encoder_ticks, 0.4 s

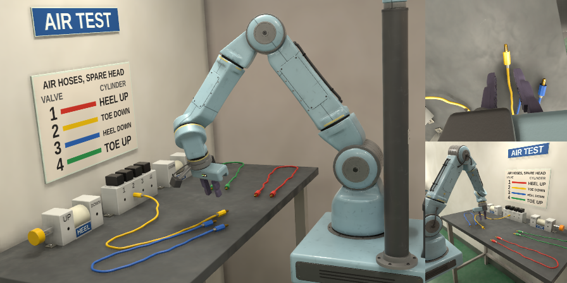R joints -5 28 13 118 -46 57 129, 470 54 897, -7 -31 -95, -97 24 -1, 27. Torso joints 469. Base. Camera -247 1396 1346, 45 -87 -20, -89 -45 -7
1995,2368,2200,3385,1529,2700,3514,27,469,0,0,2048

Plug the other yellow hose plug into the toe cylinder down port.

1991,2372,2194,3399,1547,2691,3557,27,469,0,0,2048
